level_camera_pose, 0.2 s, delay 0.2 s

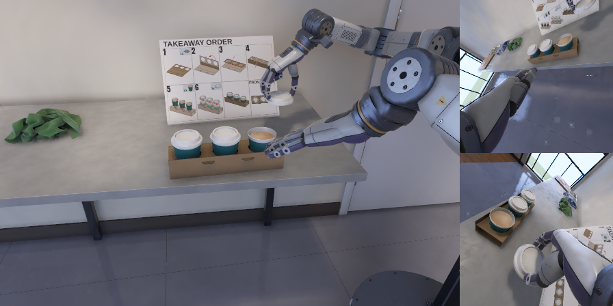R 156 362 944, 0 100 1, -98 0 -22, 64, tips 15 7 124, 24 86 126, 6 86 125, -10 42 56, -22 42 51. L 165 326 459, 0 100 0, 76 0 -65, 31, tips 56 -104 75, 27 -144 96, 5 -156 100, -18 -144 98, -40 -123 85. Base. Camera 1279, 0 52 85, 100 0 0
R539591486500600501402500478064t500500500i500500500m500500500r500500500l500500500 L541581365500600500576500435031t500500500i500500500m500500500r500500500l500500500 B500500500

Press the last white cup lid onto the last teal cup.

R532591472500600500407500464049t501515499i499492500m500492499r500500501 Lt499500500
